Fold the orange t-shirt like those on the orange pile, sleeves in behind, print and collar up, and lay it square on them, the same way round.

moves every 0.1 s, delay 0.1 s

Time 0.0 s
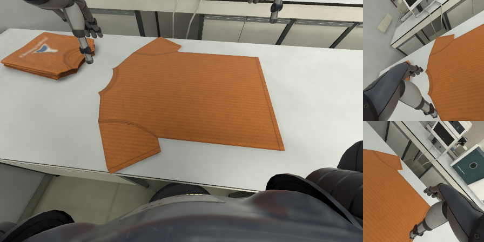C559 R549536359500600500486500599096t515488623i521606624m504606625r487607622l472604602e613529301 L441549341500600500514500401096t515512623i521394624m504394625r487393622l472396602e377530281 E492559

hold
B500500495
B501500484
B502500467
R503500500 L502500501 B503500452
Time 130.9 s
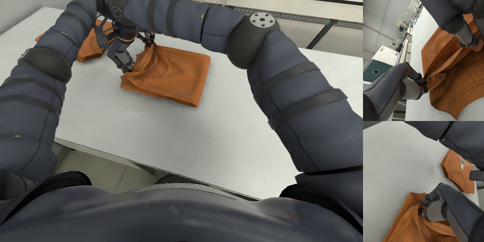C562 R447594357518598493408519535000t515538625i522551626m503550625r488546622l472548609e532541318 L461594403524593528404519520000t513458624i521450626m505449626r487453622l472451609e414560321 E503562

R500500500
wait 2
R500500500
L500500500
R498502500 L499502501
R496504500500500499500 L497504502500500499500
R495505499 L496505503
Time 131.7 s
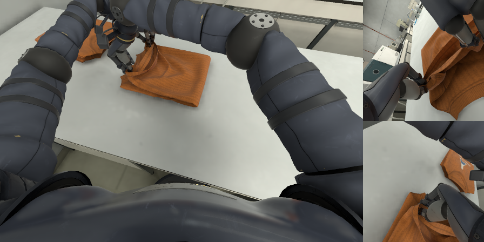C562 R446595357517598493408519535000t515538625i522551626m503550625r488546622l472548609e531541318 L461595403524593528404519520000t513458624i521450626m505449626r487453622l472451609e415560321 E503562

R494506499499500499500 L495506503500500499500
R494507499499501499500 L495507503
R494508499 L495508503
R494508498 L496508503
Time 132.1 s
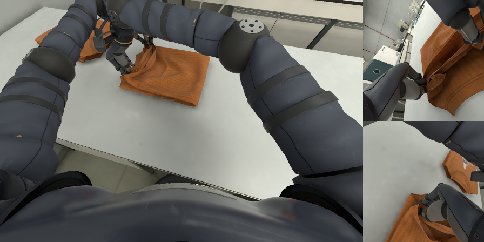C562 R444597357519598492409521536000t515538625i522551626m503550625r488546622l472548609e528543316 L459597404526593528404521520000t513458624i521450626m505449626r487453622l472451609e417560322 E503562

R496508499 L497507502
R497507499 L498506502
R497505499 L498505501
L499502501
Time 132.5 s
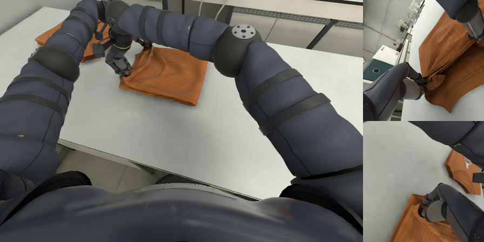C562 R442600356519598492409521536000t515538625i522551626m503550625r488546622l472548609e525545316 L457600405526593528404521520000t513458624i521450626m505449626r487453622l472451609e419560323 E503562

hold
hold
hold
L500500500500500499500
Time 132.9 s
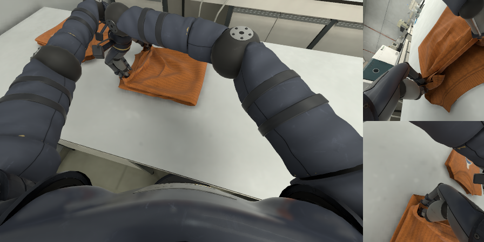C562 R442601356519598492409521536000t515538625i522551626m503550625r488546622l472548609e525545316 L457601406525593528404520520000t513458624i521450626m505449626r487453622l472451609e420560323 E503562

R500500500
Rr500501500l500501500
R500500500500500501500t504529487i498486494m501497498r499506500l499506501 L499500500501500501500t505474487i498513494m500504496r500494501l499495501
R499500500501500503500t501505496i499505499m501511500r499515501l498513501 L499499500501500503500t503499497i500494500m499490499r500487501l498486502
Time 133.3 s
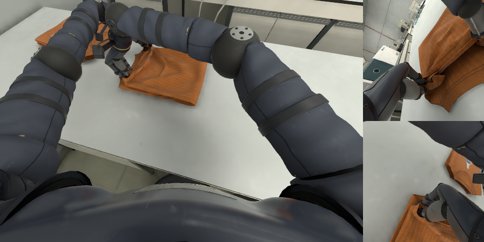C562 R442601356519598492409521536000t515538625i522551626m503550625r488547622l472549609e525545315 L457601406526592528404521520000t513458624i521450626m505449626r487453622l472451609e421560323 E503562

R499499500502500504500t500486499i499518500m501518500r499523501l499524501 L498499500500500503500t502518500i501481500m499484500r500478501l499478501
R499499500502500504500t500480500i499516499m500521500r500518500l501518500 L499499500500500503500t503523501i502479500m500479501r500478500l501481500
R499499500501500503500t500478501i498519499m500516501r501508499l501511499 L499499500501500503500t502523502i501482499r500487499l502490499
R498499500501500503500t500490500i499509499m500507500r501506499l501506499 L499499500501500503500t500510500i500492499m500493500r500494499l502493499
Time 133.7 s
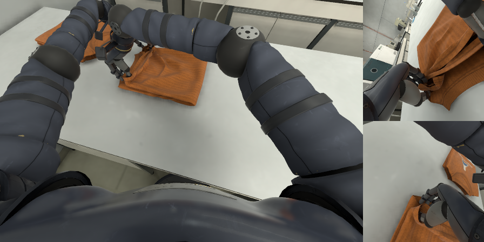C562 R441601356514599495408515536028t515525624i522567625m504569625r487569622l472571610e528546317 L456601406522593529403516520029t515474624i521431626m504430625r487430623l471429610e420559323 E503562

R498499500501500504500t500498500i499504500m500501500 L498500500501500503500t500502500i500498500l501496499
R499500500502500504500 L498499500501500503500
R500500500502500504500 L499499500500500503500i500501500
R499499500501500503500t500501500 L499499501500500503500
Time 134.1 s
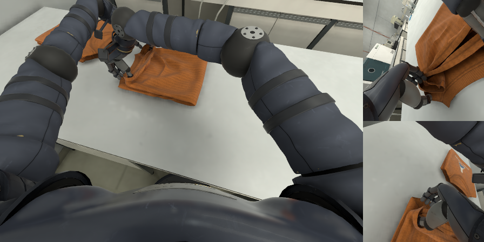C562 R440601356509600497407509537038t515520624i521573625m504573625r487573622l472576609e531546317 L455601406518594530403512520038t515480624i521426626m504427625r487427622l473424609e418559323 E503562

R499499500501500503500 L499499501501500503500
R499499500501500504500e506498502 L498499500501500503500e498500500
R499500500501500503500 Le497498499
hold
